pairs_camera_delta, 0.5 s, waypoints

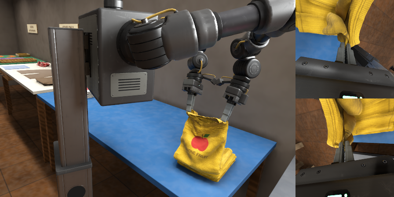R 297 79 780, -37 93 8, 58 16 80, 4. L 180 46 870, -17 98 -6, -58 -15 -80, 3. Base. Camera 544, 5 -95 -30

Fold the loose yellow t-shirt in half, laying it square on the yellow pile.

R: position x=-1 y=+0 z=-2 rotation rx=+0.2 ry=+0.0 rz=-0.1 grip=+2 | L: position x=-1 y=+0 z=-2 rotation rx=+0.0 ry=+0.2 rz=+0.0 grip=-3 | base forward=+0 left=+0 turn_left=+0.0
